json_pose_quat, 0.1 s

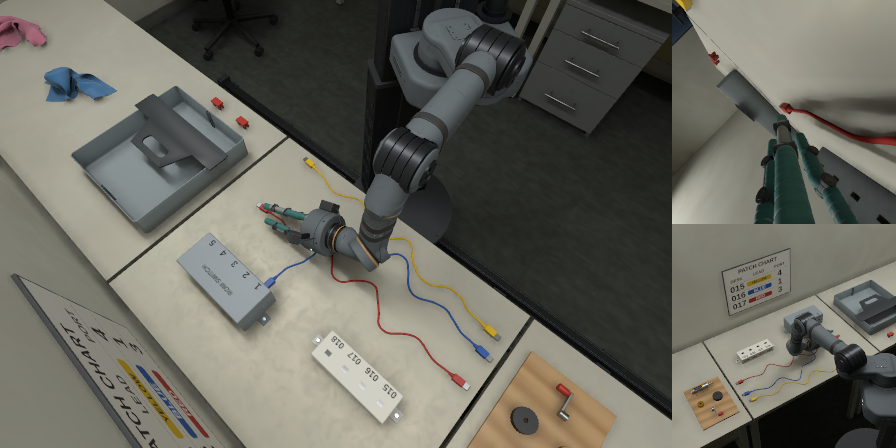R 255 -480 45, -67 -67 -33, 24 24 -94, 32. Base. Camera 778 -408 899, -47 8 -88, 21 98 -2
{"arm": {"position": [0.255, -0.480, 0.045], "rotation": [0.221, -0.312, -0.755, 0.533], "gripper": 0.032}, "base": [0.000, 0.000, 0.000]}

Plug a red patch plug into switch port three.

{"arm": {"position": [0.253, -0.479, 0.044], "rotation": [0.226, -0.319, -0.752, 0.530]}}
